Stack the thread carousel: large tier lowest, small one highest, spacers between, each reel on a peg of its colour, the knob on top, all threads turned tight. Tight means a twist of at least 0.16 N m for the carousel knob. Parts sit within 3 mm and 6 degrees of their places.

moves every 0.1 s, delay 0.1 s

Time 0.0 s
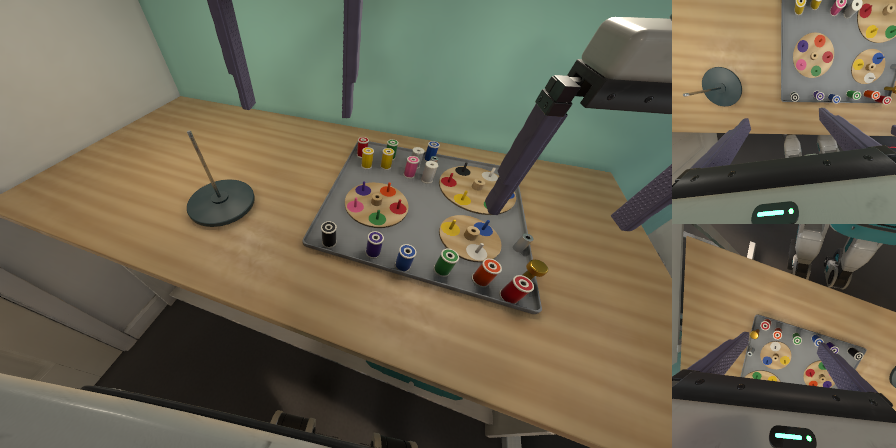C548 R565553303500600500402500519128e619499251 L488539340500600500598500481128e427485298 E510549

hold
E490494
E464478
E433458
E408443
E403439
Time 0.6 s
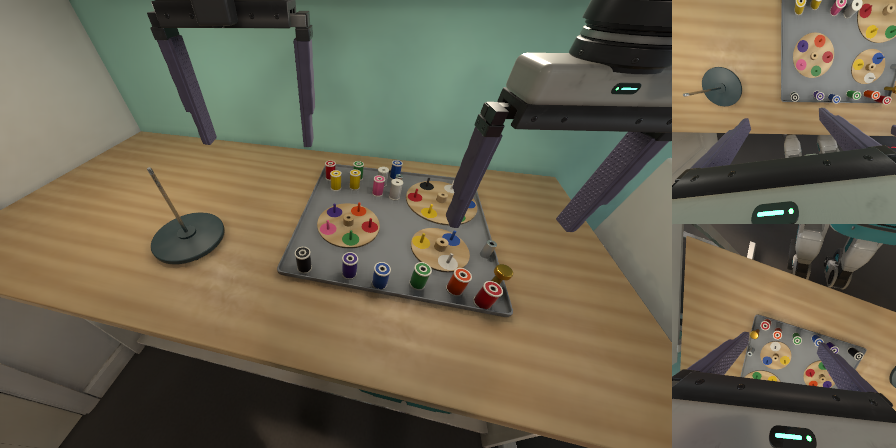C540 R547556314500600500400500496128e611502277 L464541332500600500600500505128e414488278 E497540

E418449
E449468
hold
hold
hold
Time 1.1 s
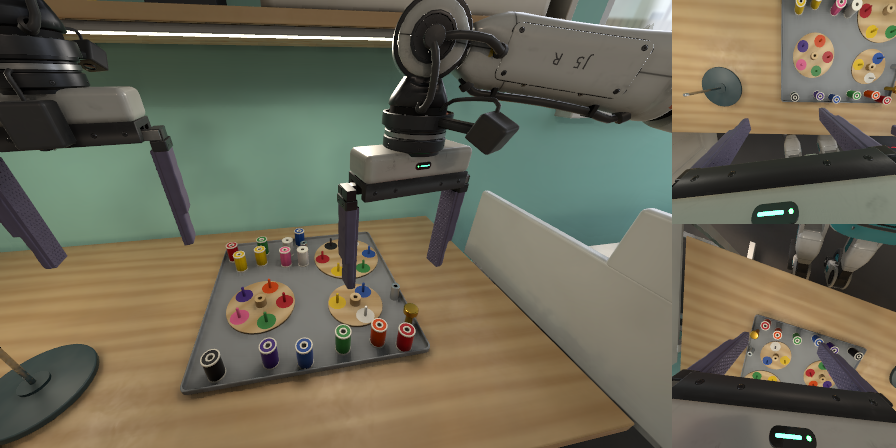C530 R522559322500600500405500467128e593505305 L436545316500600500594500533128e405492249 E480530

hold
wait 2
L497500495
L493500489
L487500480
L482500471
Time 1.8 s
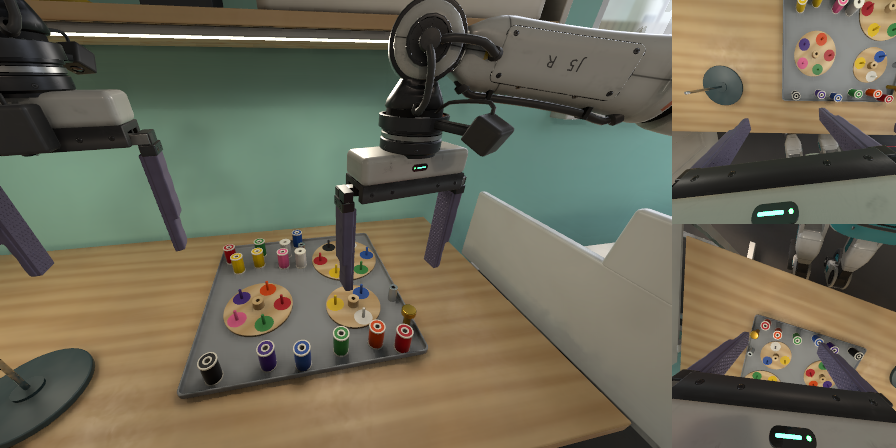C530 R521559322500600500406500467128e593505305 L434545312500600500594500533128e400492245 E480530

L477499464
L475499460e474504462
L475500458e476506461
L475500459e477510462
L476500462e481511466
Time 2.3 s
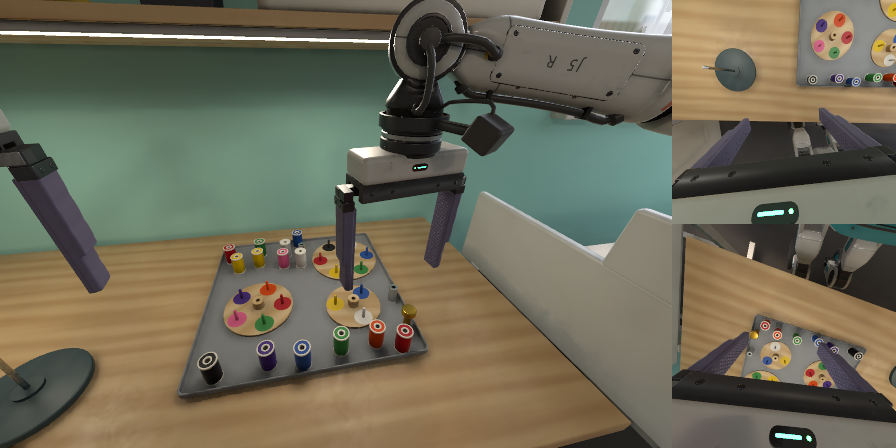C530 R521559322500600500406500467128e593505305 L421545292500600501594500533128e385495224 E480530

L479500467
L486500477
L491500486
L496500494
L499500498
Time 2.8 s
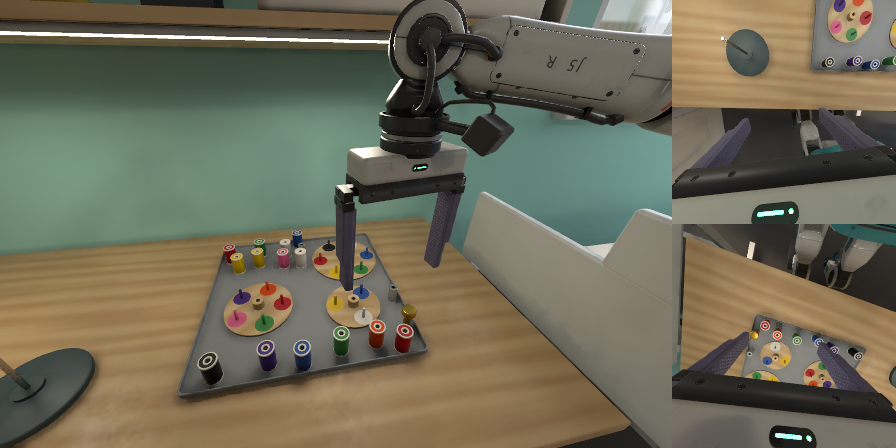C530 R521559322500600500406500467128e593505305 L412545278500600501594500533128e380500214 E480530

hold
hold
hold
B500500504
B500500510
B500500518
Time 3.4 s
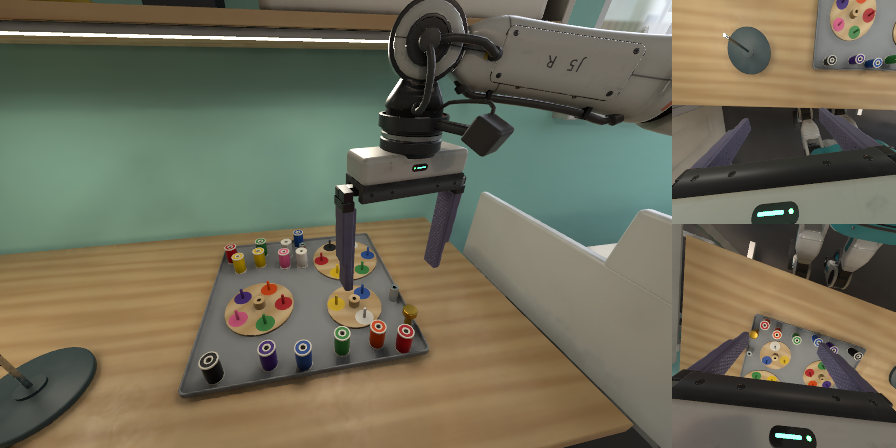C530 R521559322500600500406500467128e593505305 L412545278500600500594500533128e380500214 E480530

B500500525
R499500500 B500500533
L499500499 B500500539
B500500545
B500500551
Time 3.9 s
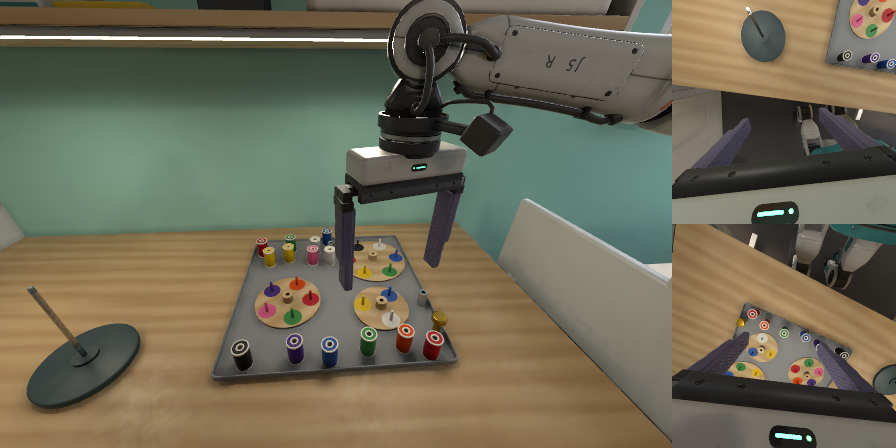C530 R521559322500600500406500467128e593505305 L412545278500600500594500533128e380500214 E480530

B500500557
B500500562
B500500567
R499500500 B500500571
B500500574
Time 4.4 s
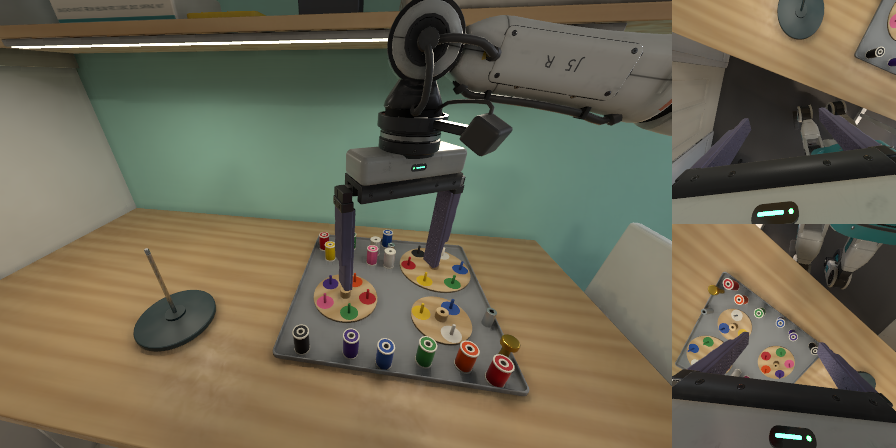C530 R521559322500600500406500467128e593505305 L412545278500600500594500533128e380500214 E480530

B500500576
B500500579
B500500580
B500500581
L500500499 B500500581
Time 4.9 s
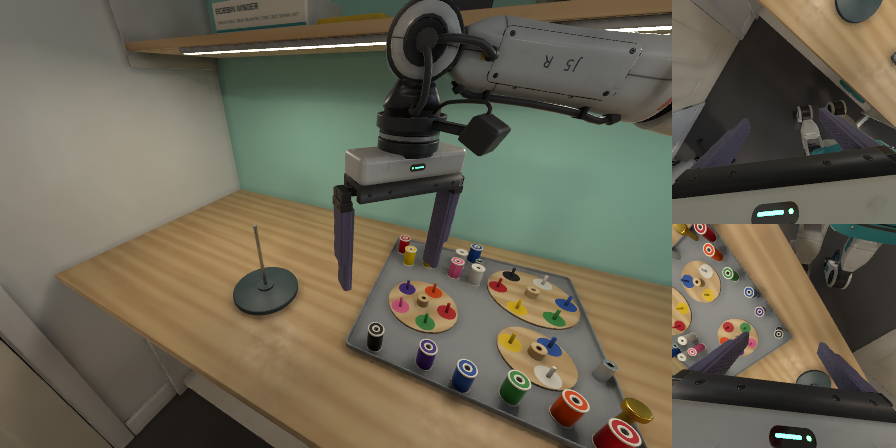C530 R521559322500600500406500467128e593505305 L412545278500600500594500533128e380500214 E480530

B500500581
B500500580
B500500578
B500500575
B500500571
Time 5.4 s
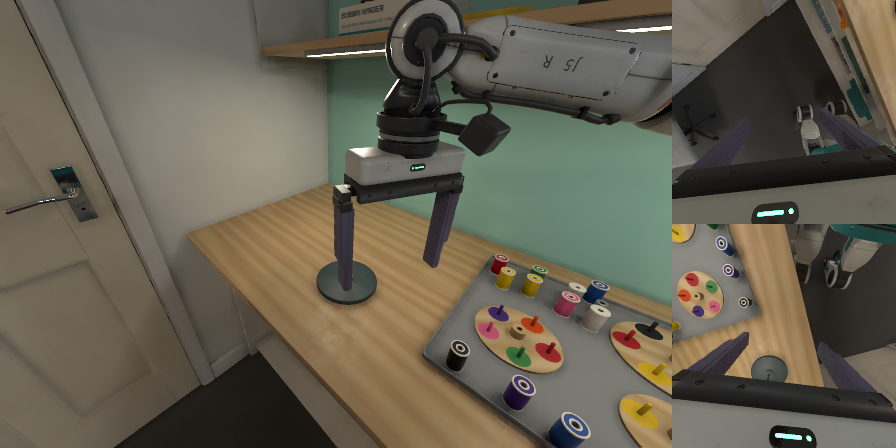C530 R521559322500600500406500467128e593505305 L412545278500600500594500533128e380500213 E480530

B500500567
B500500563
B500500559
L500500501 B500500554
R501500500 B500500548
